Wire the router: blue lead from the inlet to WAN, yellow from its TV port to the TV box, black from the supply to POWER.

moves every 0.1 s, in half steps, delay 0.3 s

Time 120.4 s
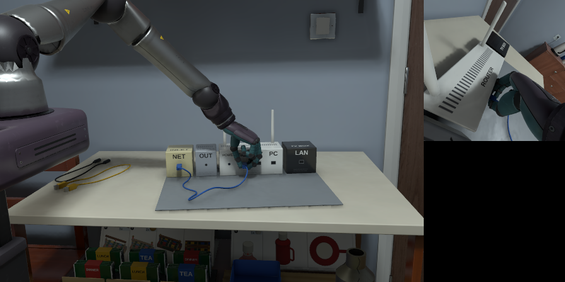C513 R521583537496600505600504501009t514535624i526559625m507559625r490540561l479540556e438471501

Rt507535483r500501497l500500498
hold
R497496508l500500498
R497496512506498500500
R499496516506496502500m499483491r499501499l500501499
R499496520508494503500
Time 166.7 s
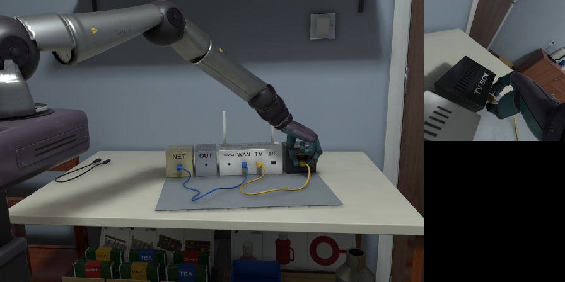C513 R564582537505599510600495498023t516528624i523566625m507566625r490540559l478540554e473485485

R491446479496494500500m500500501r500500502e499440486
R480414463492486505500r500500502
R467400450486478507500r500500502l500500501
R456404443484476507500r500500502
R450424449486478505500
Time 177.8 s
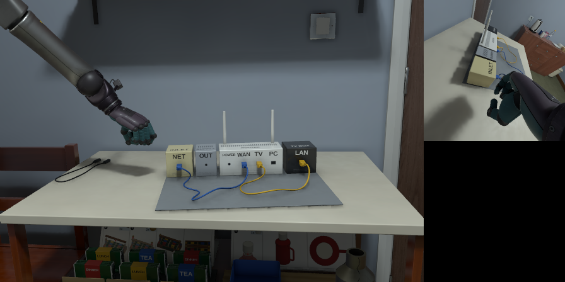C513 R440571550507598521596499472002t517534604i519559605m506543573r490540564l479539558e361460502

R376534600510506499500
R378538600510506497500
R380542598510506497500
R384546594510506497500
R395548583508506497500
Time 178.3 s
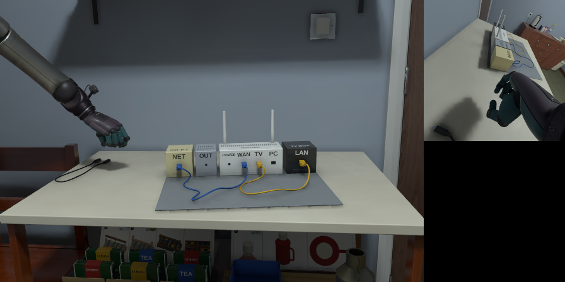C513 R415577571509596526595500467008t518530606i518564608m506543575r490540566l478539560e348471506

R410548570508506499500
R435540550506504500500
R456530533
R477516516
R488506507502500500500
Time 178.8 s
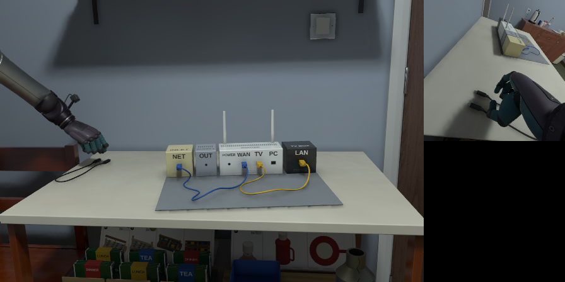C513 R396587588512594531593500463009t518530606i518564608m506543575r490540566l478539560e342490509

R496500500
hold
hold
hold
hold
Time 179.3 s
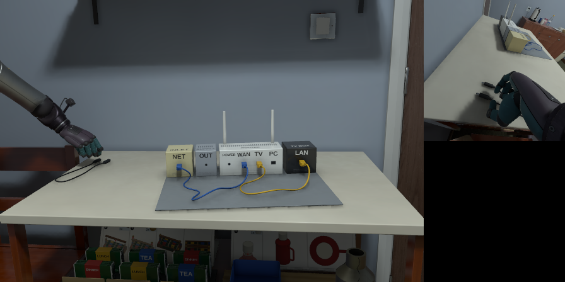C513 R393589590513594532593500463009t518530606i518564608m506543575r490540566l478539560e341494509

R504498498
R506498496
hold
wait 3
R502502506500498500500
R505508512500494500500
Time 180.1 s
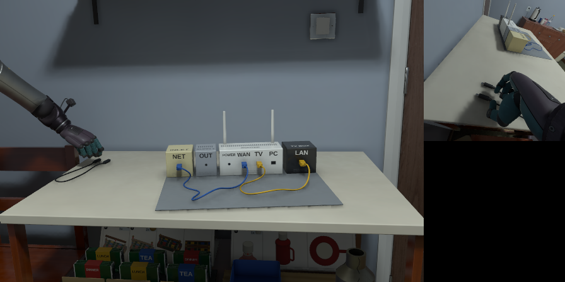C513 R393589590513594532593500463009t518530606i518564608m506543575r490540566l478539560e342493509

R509516521500490500500
R510520527500488500500
R510526523
R505528512
R502526504
R500518500
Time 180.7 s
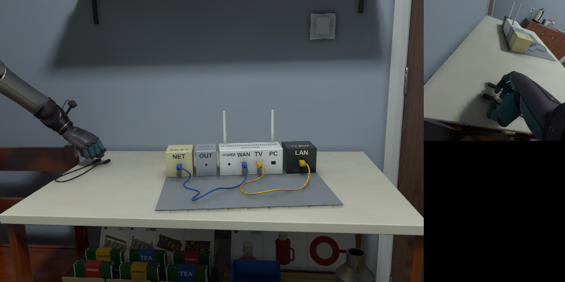C513 R394592594511594532595500468009t518530606i518564608m506543575r490540566l478539560e345499510

R502512498
hold
hold
hold
hold
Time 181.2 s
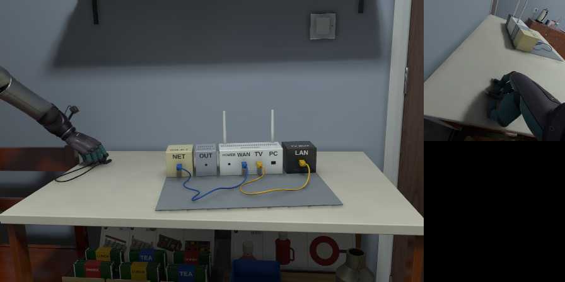C513 R395596595511594532595500469008t518530606i518564608m506543575r490540566l478539560e347504510

Rt500499501
hold
Rt500502501i500498500
Rt500505500i501495500
hold
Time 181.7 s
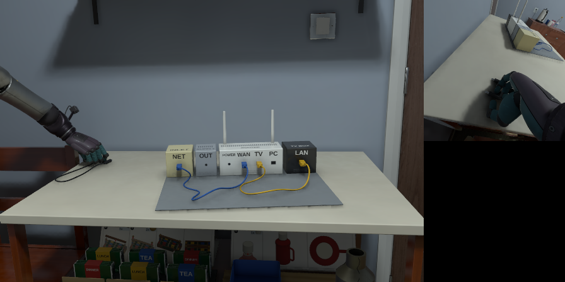C513 R395596595511594532595500469009t518530606i518564608m506543575r490540566l478539560e347504510

Ri501495500
Ri500495500
Rt500497500i500499500
Rt500502498i500496497m500500498r500500498l501500499
Rt501507496i502493495m500500497r500500497l501500497
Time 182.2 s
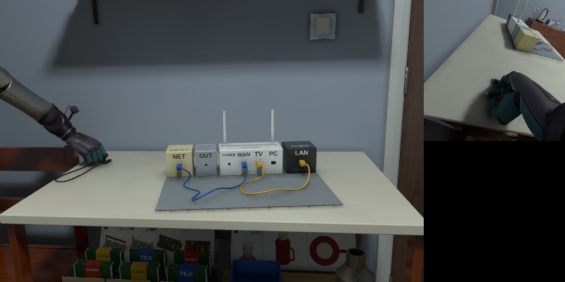C513 R395596595511594532595500469002t518534606i519559608m506543575r490540566l478539560e347504510

Rt501510495i502492495m500500497
Rt500508496m500500497r500500497l501500497
Rt500505498i500494498m500500497r500500497l501500497
Rt500503500i500496500m500500497r500500497
Rm500500497r500500497l500500498
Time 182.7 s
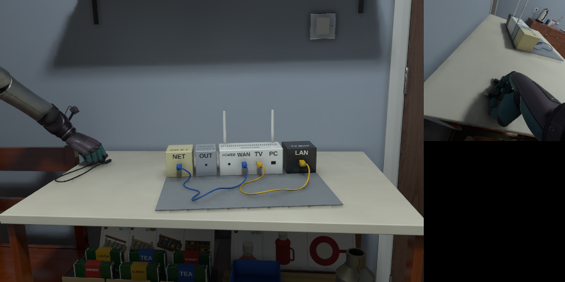C513 R395597595511594532595500469000t518535605i519557606m506543572r490540563l479539557e347504510

R500496496i501496499m500500497r500500497l500500498
R500494496t501505497i501495497m500500497
R500484498t501506497m500500497r500501498l500501498
R500470498t500504498i500496498m500500497
R500456498m500501498
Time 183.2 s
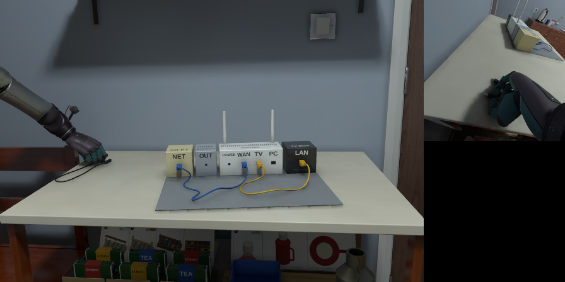C513 R395596595511594532595500469000t518535606i519557608m507544566r491540559l479539553e347504510

R502448496r499501499l500501499
R502456496m500501499
R500470496
R500486498r500502499l500501500
hold
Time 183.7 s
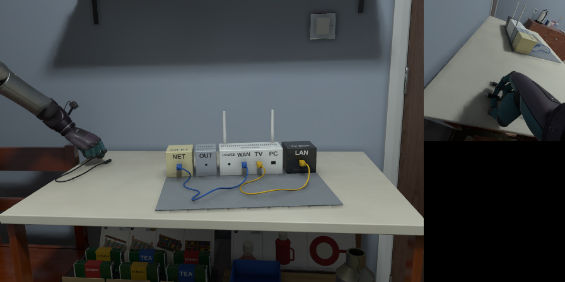C513 R395590595511594532595500469001t518535606i518557608m507544563r490541557l479541551e345497510

hold
hold
R511488485500498500500
R524480468
R550466441502496500500
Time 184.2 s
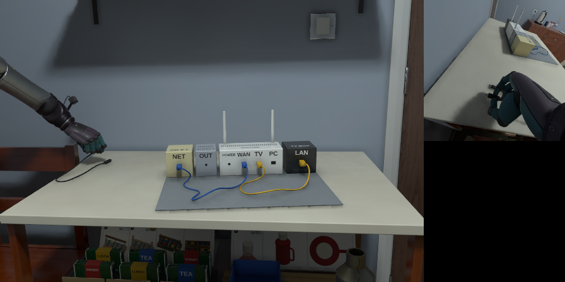C513 R395588595511594532595500469001t518535606i518557608m507545563r490543556l478542551e345496510

R574460413502494502500e495398486
R595462389502492502500e505392482
R604468375500492502500t501504498i501495497e513400479
R607476367500492500500t501506497i501494496e521418481
R609482364500492500500t501507497i501493496e527436484
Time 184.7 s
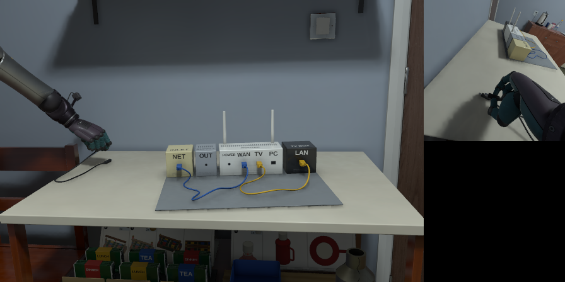C513 R405582584509594533596500472001t518535606i518557608m507545563r490543556l478542551e343481508

R611490364500492500500t501508496i502492495
R611494364500492502500t501509496i502491495
R615496366500492502500
R617496368500492502500t501508496i501492495
R620498370500490500500t501507497i501493496
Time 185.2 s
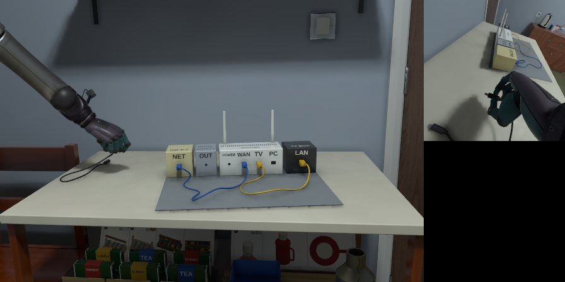C513 R427579558507594534597501478000t518535605i519556607m507545563r490543556l478542551e349468505

R622498374502490500500t500504499i500496498
R624498377502492500500t501503499i501497498
R628498379502492502500e613500486
R633498385500492502500e629500475
R635500391500492502500i500496498
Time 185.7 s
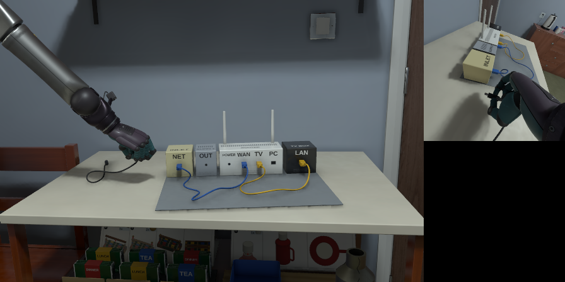C513 R450579533504594535599501484001t518535606i519557608m507545563r490543556l478542551e363465504

R639502396500492500500
R638506401502492500500
R626510409502492500500e634516439
R609514423502492500500t500504498e614520442
R580514443e585522454
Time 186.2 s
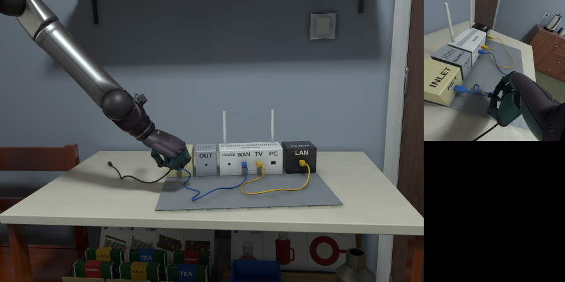C513 R477580512501594535599502490001t519535606i519557607m507545563r490543556l478542551e390465496

R555514460500496500500e556518468
R528510476e531516484
Re514508493
R504500496
hold
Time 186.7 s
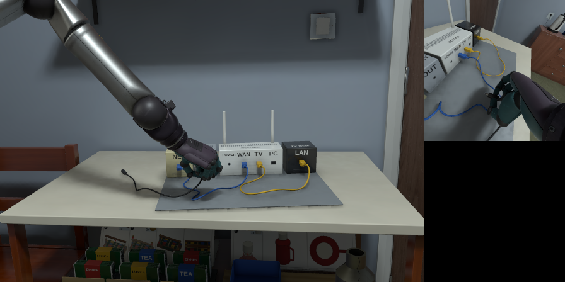C513 R493582500500593536600503494001t518535606i519557607m507545563r490543556l478542551e407469487

R500498498
hold
hold
hold
R498498500
R496498500
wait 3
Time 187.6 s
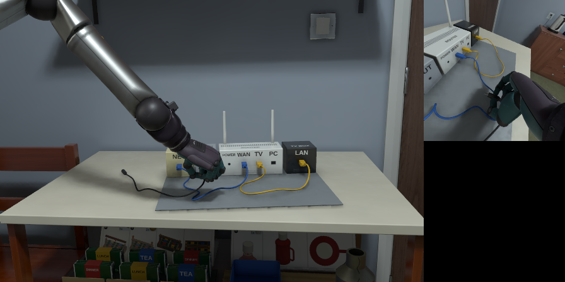C513 R493583500500593536600503494001t518535606i519557607m507545563r490543556l478542551e408469487

R499500516
R498502536500498500500
R499508570500496498500
R497516598500494498500e497522512
R496520617500490496500
R496520621498490496500
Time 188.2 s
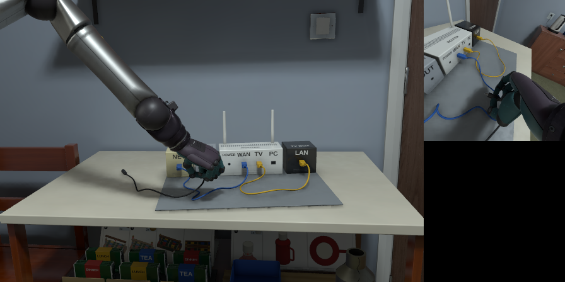C513 R493583503500593536600503494001t518535606i519557607m507545563r490543556l478542551e407469487

R497516604498492496500
R498508586
R500502564
R499498550
R500498536
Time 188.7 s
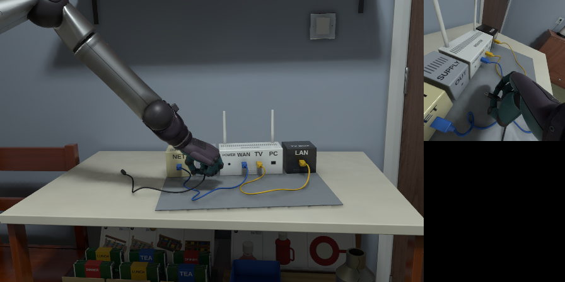C513 R493587525499594535600501500001t518535606i519557607m507545563r490543556l478542551e410474487

R498496528
R499498522
R497498520
R499498516
R499498514
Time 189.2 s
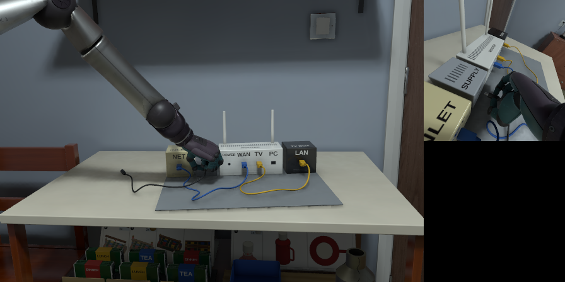C513 R493587534500594534600500500001t518535606i519557607m507545563r490543556l478542551e414474483

R499498508502500500500
hold
R496498504t500505498i501495498
Rt500506497i501494497
Rt501507497i501493496
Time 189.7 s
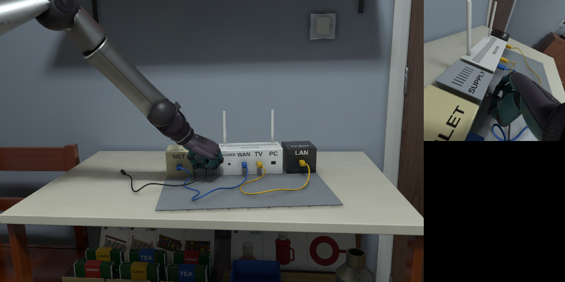C513 R493587537500594535600500500001t518535606i519557607m507545563r490543556l478542551e416475482

Rt502508497i502492496
Rt502510495i502489494
R492498507t503514492i503486491
R491496511500502500500t503515492i503486491
R489496515500504500500t503516492i503485491e498502502
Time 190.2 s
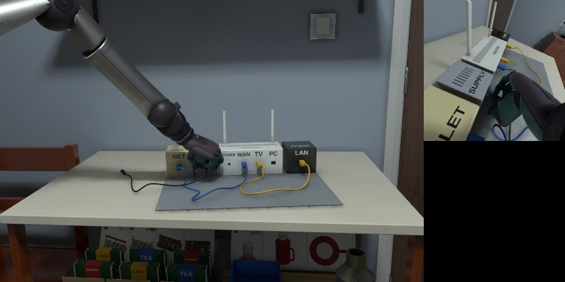C513 R493587537500594535600500500000t517536605i519557607m507545563r490543556l478542551e416475483

R489494519500506500500e498502502
R487494521e498502502
R487494521e498502502
R489496521e498504502
R493496518e502506500
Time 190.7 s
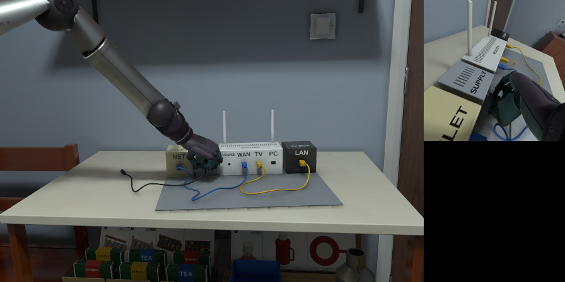C513 R493587538501594534600501497000t517536605i519557608m507545563r490543556l478542551e415475483

R495498514502496500500e500504500
R495498508e504502498
R496498504502494500500
R498498502502494500500
hold
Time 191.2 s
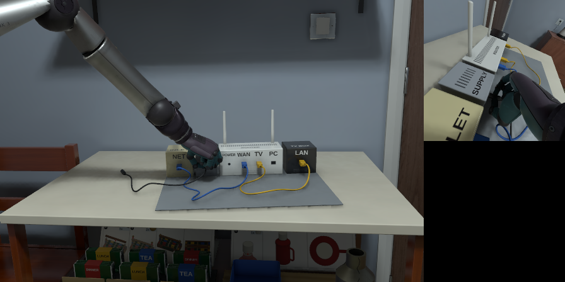C513 R493587538501594535600501497000t516537605i519557608m507545563r490543556l478542551e415476483

R496498504500496500500
hold
hold
hold
hold
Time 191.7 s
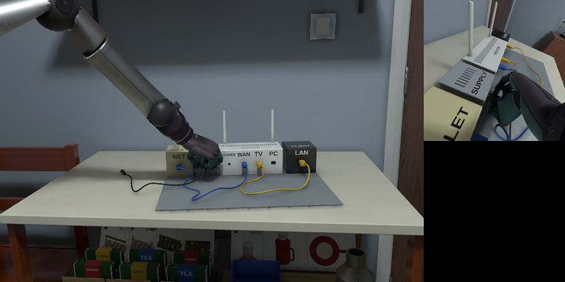C513 R493587538500594535600501499000t517536605i519557608m507545563r490543556l478542551e416475482

R495496510t504516491i503483489
R493494516504498500500
R491494521
R492492525506496500500
R491494523508494499500
R493494520508490499500
R493496515508496499500
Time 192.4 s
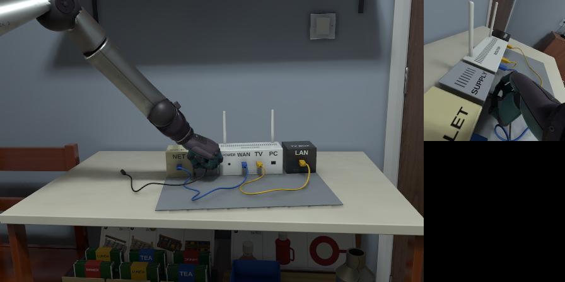C513 R493587538500593536600501500000t516536605i519557608m507545563r490543556l478542551e416476482

R491494515506502500500
R489494515500508500500
R489492515496510500500
R491492517494504498500
R493492516496496498500
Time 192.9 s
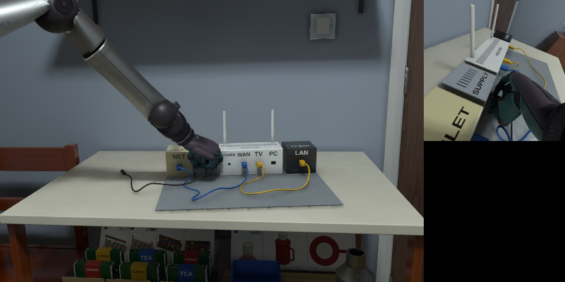C513 R493587539499592539600501501000t516536606i519557608m507545563r490543556l478542551e414476485

hold
hold
R493492515502496500500
hold
hold
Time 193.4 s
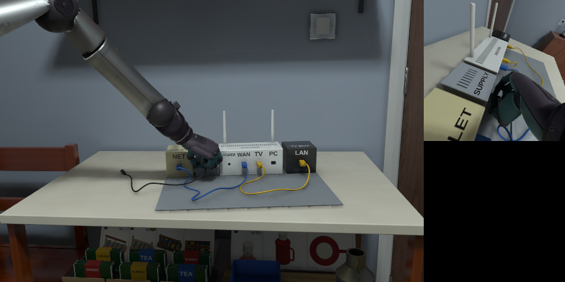C513 R493587539500593536600500499000t516536605i519557608m507545563r490543556l478542551e415476483

hold
R495494508
R496496502
R498498498
R498498494t505517491
R498498494
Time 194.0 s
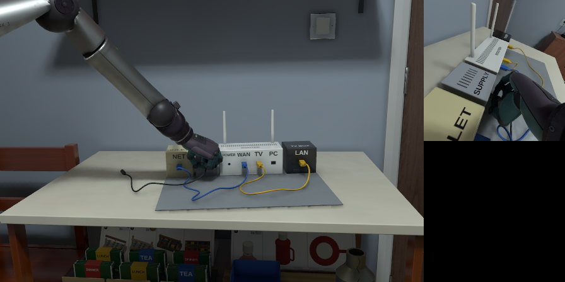C513 R493587539500593536600500499000t516536605i519557608m507545563r490543556l478542551e415476483

hold
hold
Rt503513493i502486492l500500499
Rt503508496i502490495m500501499r500501499
R498498498t502507497i501491495
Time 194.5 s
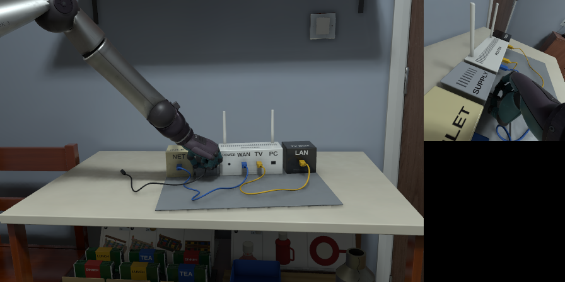C513 R493587539500593537600500500000t518537606i519557608m507545563r490543556l478542551e414476484

hold
Rt501505497i500492495
Rt501502499i501497499
Rt500499500i501501500
Rt500497501i500504500
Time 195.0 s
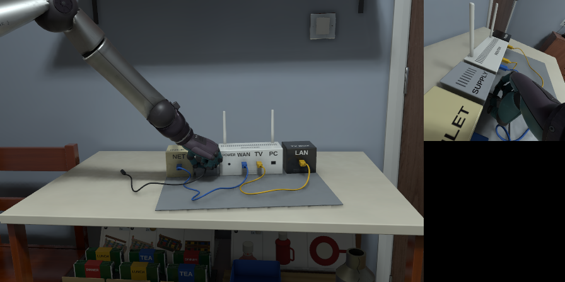C513 R493587539500593537600500500001t519536606i519557608m507546562r490544555l478542550e414476484

Rt501495501i501505500
Rt500493500i500508499m500499505r500500503l501498502
Rt499496500i499505500r500499505l501498505
Rt498499499m500498508r500497507l501497505
R498496496i498500500m500499508r500498504l500499505
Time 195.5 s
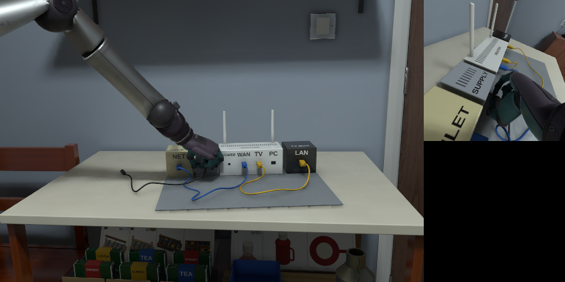C513 R493587539500593537600500500009t520530607i520562608m507545563r490544556l478541551e414476484

R497482492m500500506r500497504
R497462484m500500504r500499503l500501503
R490424475500496500500r500499503l501500502
R480394469500490500500
R447384484500482500500r500500501l500500501
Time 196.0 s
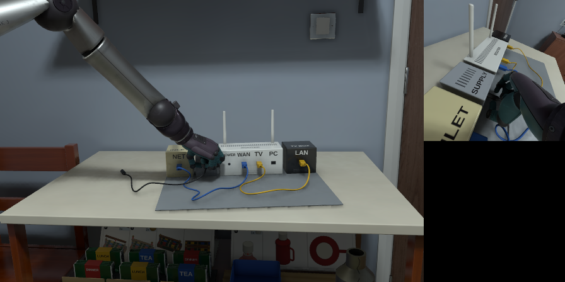C513 R493584537500593537600500500011t518529606i518565608m507544574r490540564l478539558e414474483

R410398504498478500500l500500501
R371430527498474500500
R352460540498472500500e368450563
R343482545498472500500e351476578
R341496547498472500500e352492572
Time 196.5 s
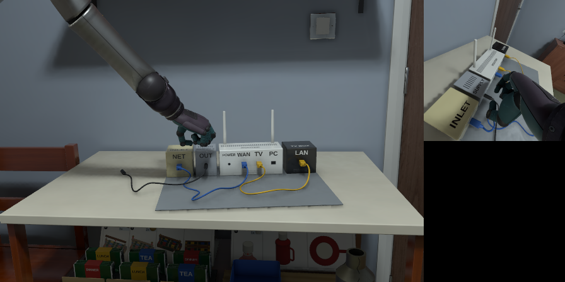C513 R481566537496593536599500511010t518529606i518565608m507543574r490540566l479539559e405454480

R345516546498472500500e360514567
R351538546498470500500e370536565
R362570541498472500500e382566568
R378592536500474500500
R404602529500480500500
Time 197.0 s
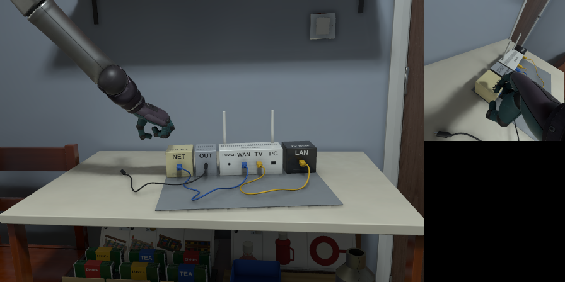C513 R450566546489594533595500530010t518529606i518565608m507543574r490540566l479539560e377453495

R427598521500484500500
R453578513
R470556506
R484532501
R494516498
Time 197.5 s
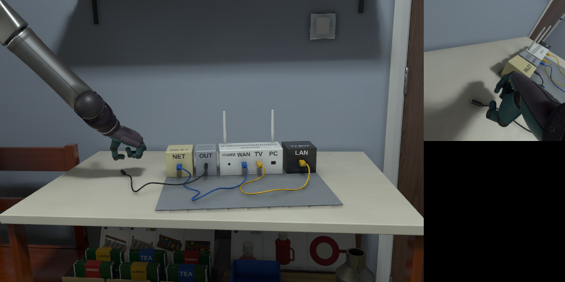C513 R431585553485594531590501543010t518529606i518565608m507543574r490540566l479539560e361470506

hold
hold
hold
hold
hold
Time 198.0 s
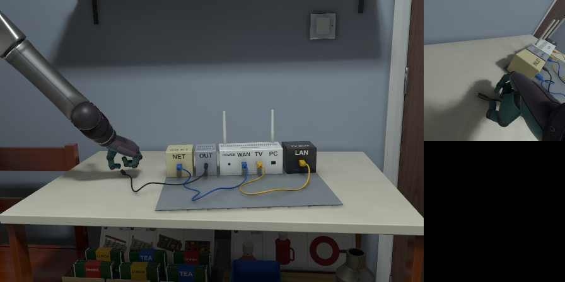C513 R429589553485594531590501544010t518529606i518565608m507543574r490540566l479539560e359474507

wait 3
R498504504
R493510513e488518505
R488516525e484526507
R482522531e484530507
R486526525502500498500e488530507
R493530513e492532507
R498526504e496530506
R500520500e498522504
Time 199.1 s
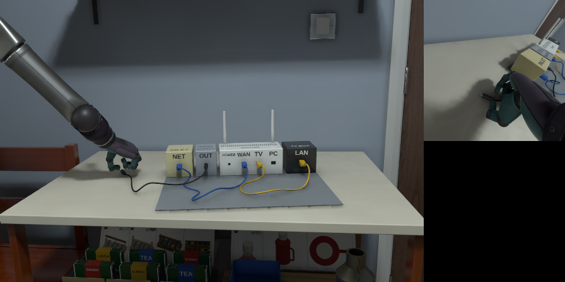C513 R427593558485594531590500544010t518529606i518565608m507543574r490540566l479539560e357478508

Re500518504
hold
R500502498
hold
Ri499500500
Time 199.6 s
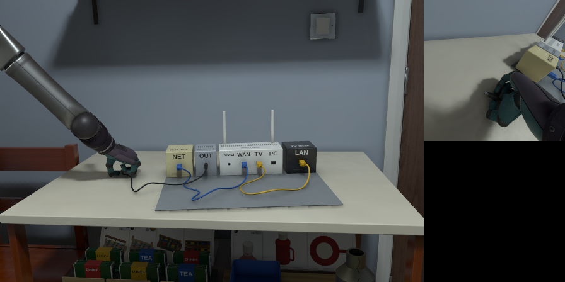C513 R427596558485594531590500544010t518529606i518565608m507543574r490540566l479539560e356482509

Rt499500501
Rt500505501i500495500
hold
Ri501495500
Ri501495500
Ri500495500
Rt499502500i500495500
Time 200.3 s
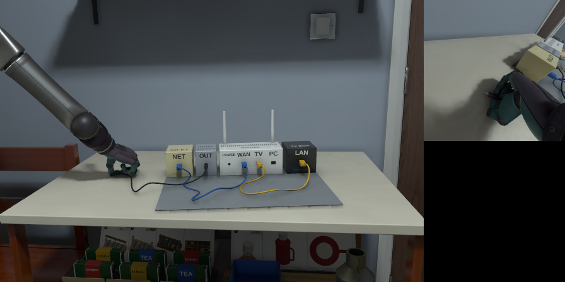C513 R426596558485594531590500544004t518533606i518560608m507543574r490540566l479539560e356482509

Rt499500499i500498499
Rt500504497i501495497m500500498r500501498l500500498
Rt501508495i502492494m500500497r500500497l501500497
Rt501509496i502492495m500500497
Rt501510496i502490495m500500497r500500497l501501497
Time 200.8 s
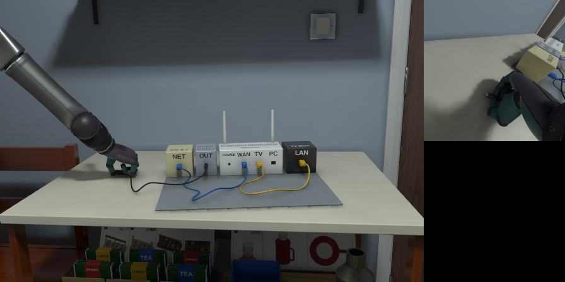C513 R427596559485594531590500544002t518533606i519557607m507543574r490540565l479539559e356482509

Rt500506498i501493498m500500497r500500497
Rt500505498i500494498m500500497l500500498
Rt500506498m500500497r500500497l500500498
Rt501507497i501492496m500500497l500500498
R500498496t501509496i502491495m500500497r500501497l500501498
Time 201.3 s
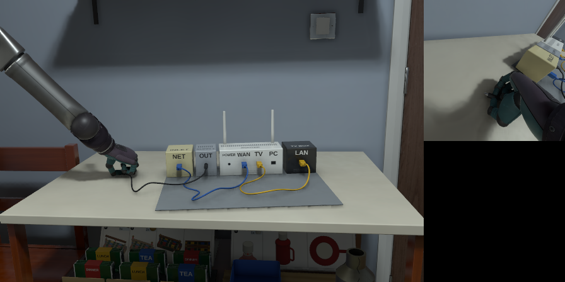C513 R427596558485594531590499544000t518535605i519556607m507544569r490540561l479540555e356482509

R500492496t501510495m500500497l500501498
R500480498
R500468498t501506497i500494497m500501498r499501499l500501499
R502456498t501503498i499496498l500501499
R502450498r499501499
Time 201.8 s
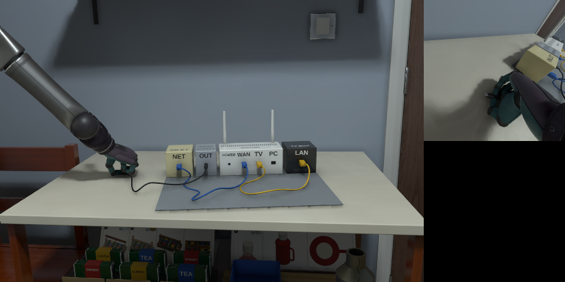C513 R426596558485594531590500544000t518535606i520556607m507544564r491541557l479541552e356481509

R502460498r500502499
hold
hold
hold
hold
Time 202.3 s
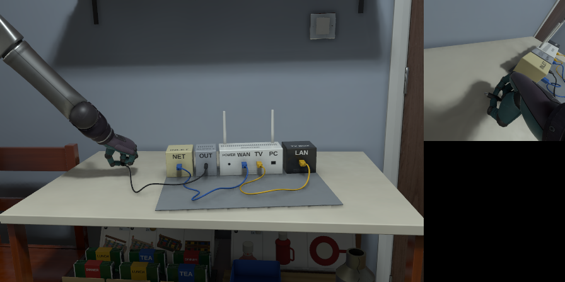C513 R426588558485594531590499544001t519535606i519556608m507545563r490543556l478542551e357474507

R507486487500502500500e496496498
R516472471502504498500e492484495
R534458438502508496500e487480493
R552452406504512494500e489478493
R568460377503516492500e494494498
R579470362505518490500
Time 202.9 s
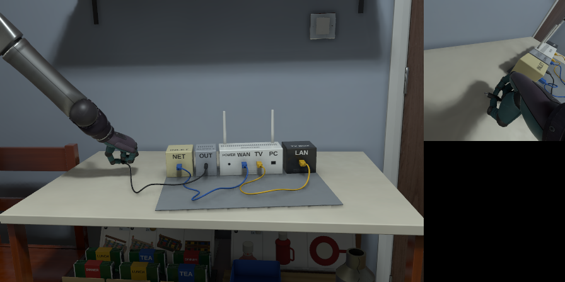C513 R428586556486594532590499543001t519535606i519556608m507545563r490543556l478542551e356472506

R591484360505520490500
R601492365505520490500e547536509
R616496376505520490500e563544510
R629498389503520488500e582548504
R640498406503518488500e598544497
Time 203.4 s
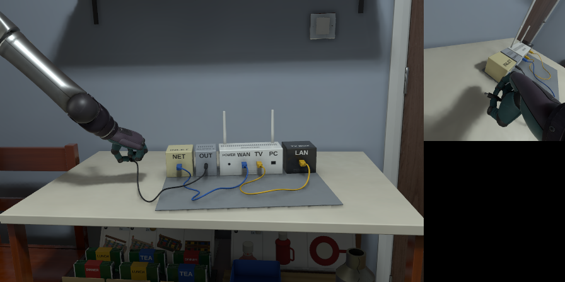C513 R445579530497593535595492531001t519535606i519556608m507545563r490543556l478542551e359473507

R651498422503520488500e604544491
R656500433503520488500e605546485
R661500443503520488500e609544477
R661504449503520488500t499504499i501494497e608550471
R657508453501518488500t499505498i501493496e604548465
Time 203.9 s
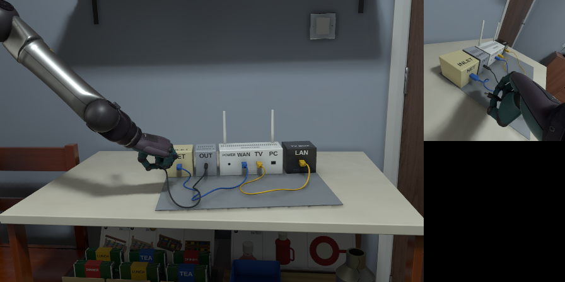C513 R473579512509592537597483518001t519535606i519556608m507545563r490543556l478542551e377482506

R644512458501518490500t500507497i502492495e594552464
R624514464501516490500t501508496i502491495
R592514472501512492500t501509496
R561512482500508494500t501510495i501491494
R533506490t501511495i501489494
